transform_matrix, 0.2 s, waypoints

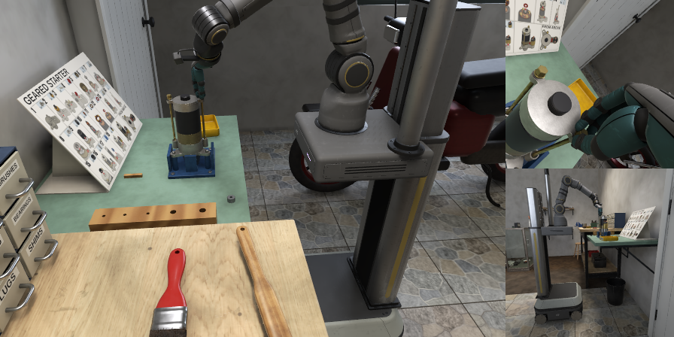R 453 2 1044, -1 0 -100, 24 -97 0, 3, tips 13 31 104, 20 46 105, 5 47 105. Base. Camera 406 919 1379, -8 -84 -53, -100 10 0
matrix: 0.970 0.242 -0.006 0.453 0.242 -0.970 0.003 0.002 -0.005 -0.004 -1.000 1.044; gripper: 0.003; thumb: 0.013 0.031 0.104; index: 0.020 0.046 0.105; middle: 0.005 0.047 0.105
base: 0.000 0.000 0.000

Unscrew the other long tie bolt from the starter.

matrix: 0.694 0.720 -0.008 0.453 0.720 -0.694 0.003 0.002 -0.004 -0.008 -1.000 1.043; gripper: 0.000; thumb: 0.014 0.044 0.100; index: 0.019 0.042 0.103; middle: 0.005 0.041 0.102
